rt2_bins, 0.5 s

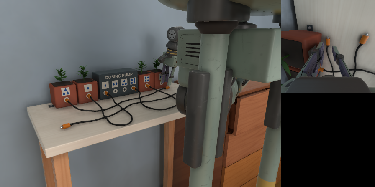R 727 -298 52, 24 0 -97, -97 -9 -24, 25. Base. Camera -136 432 315, 80 -52 -28, -55 -84 -1

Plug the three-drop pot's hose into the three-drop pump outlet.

0 133 129 109 128 128 127 211 128 128 128
